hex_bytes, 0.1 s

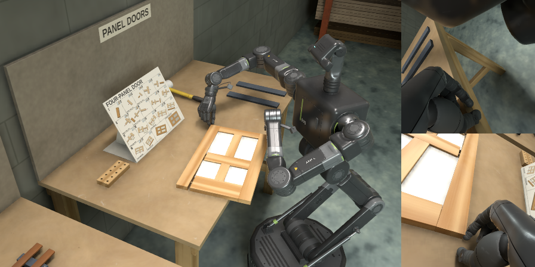R 67 1080 1665, 17 98 -11, -51 -1 -86, 4, tips 15 33 124, 15 62 125, 6 44 74, -10 40 66, -21 39 60. L 345 1082 1525, -19 98 10, -49 0 -87, 0, tips 20 -38 124, 15 -61 126, 7 -43 74, -10 -40 66, -22 -39 59. Base. Camera 1100, 1 57 82, 100 -1 0

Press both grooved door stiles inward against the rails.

800800800800800800FBA7FB7DB7FC80681F802800800800800800800800800800800800800800800800EC37F381C7F58057F67F4800800800800800800800800800800800800
